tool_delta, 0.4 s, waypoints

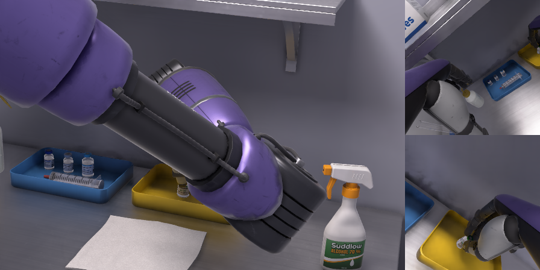R -10 661 1453, 5 99 15, 30 -16 94, 10, tips 27 65 217, 42 102 219, 11 100 219, -18 74 101, -38 72 92. L -478 424 1374, 0 100 0, -30 0 -95, 168, tips 26 18 216, 37 -182 218, 7 -183 219, -22 -184 213, -49 -181 180. Camera 1640, 2 36 93, 100 -5 0

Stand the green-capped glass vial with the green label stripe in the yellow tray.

R501500500500500500499t500500500r500500500l500500499
